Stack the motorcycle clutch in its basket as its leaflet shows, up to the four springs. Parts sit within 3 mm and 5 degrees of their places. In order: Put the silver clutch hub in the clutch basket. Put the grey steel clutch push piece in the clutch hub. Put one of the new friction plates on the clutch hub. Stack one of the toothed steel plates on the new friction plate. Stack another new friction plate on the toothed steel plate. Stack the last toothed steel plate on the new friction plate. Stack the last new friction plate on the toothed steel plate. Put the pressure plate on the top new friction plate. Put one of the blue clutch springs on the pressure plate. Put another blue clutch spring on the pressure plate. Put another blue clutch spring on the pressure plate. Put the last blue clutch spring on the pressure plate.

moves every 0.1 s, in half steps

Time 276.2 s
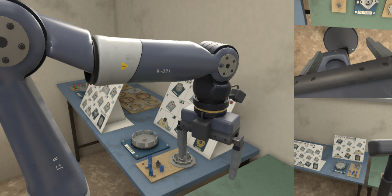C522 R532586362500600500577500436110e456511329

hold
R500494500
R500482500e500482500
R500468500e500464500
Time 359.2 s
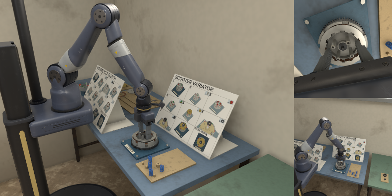C522 R496647499500600500550500413060e459514512

R497502501
R496504502501500503500
R497506501
R500506500
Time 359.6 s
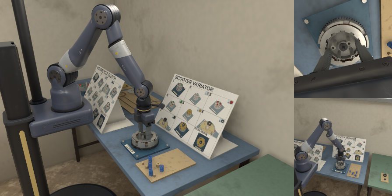C522 R495648499499600500549501413060e459515512

R500506500
R497504501
hold
hold
hold
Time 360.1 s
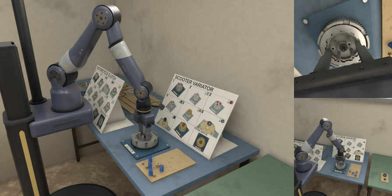C522 R495649499499600500550501413060e460515511

R500498500500500500492
hold
hold
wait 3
R499486502
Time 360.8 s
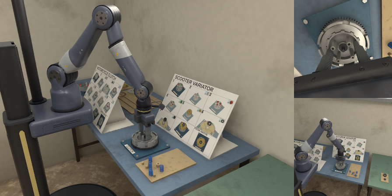C522 R495649499499600500550501413052e460515511

R499468502500500500503
R500446507
R503436518
R510448546
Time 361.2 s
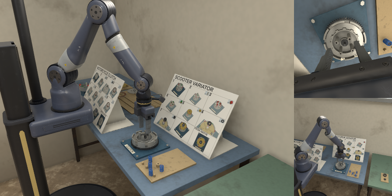C522 R496639501499600500550501413055e454509515

R515470574500500500491
R520484593
R522490601
R522492604
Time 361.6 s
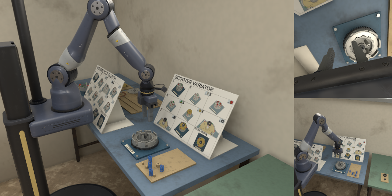C522 R500634520499600500550501413046e453506526

R522492604
R522490604501498498500
R521492603
R515492604
